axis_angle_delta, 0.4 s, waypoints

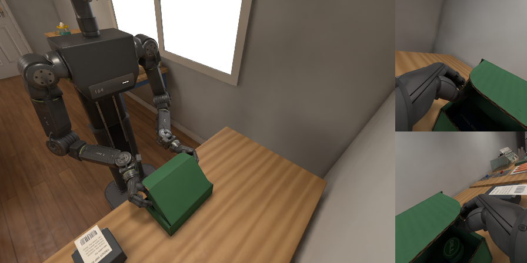R 517 -134 910, 85 36 -39, 43 -89 11, 1, tips 11 32 105, 21 48 106, 6 45 106, -8 36 47, -18 35 42. L 508 97 907, 81 -42 -40, -50 -86 -11, 3, tips 12 -31 105, 20 -48 106, 6 -45 107, -9 -36 47, -18 -35 42. Base. Camera 876 -273 1563, -52 55 -65, 72 70 3

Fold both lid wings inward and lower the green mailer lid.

right position: 0.1 0.1 -0.2; rotation: -0.13 0.57 0.81 0.6; gripper: 0.0; thumb: 0.3 1.5 -0.6; index: -0.3 -1.3 -0.6; middle: -0.1 -0.8 -0.4; ring: 0.0 -0.1 0.0; little: 0.0 0.0 0.0
left position: -1.1 0.1 0.0; rotation: 0.19 0.48 -0.86 0.6; gripper: 0.7; thumb: -0.1 0.3 0.0; index: 0.0 -0.3 0.0; middle: -0.1 -0.3 0.0; ring: 0.0 0.0 0.0; little: 0.0 0.0 0.0
base: 0.0 0.0 0.0
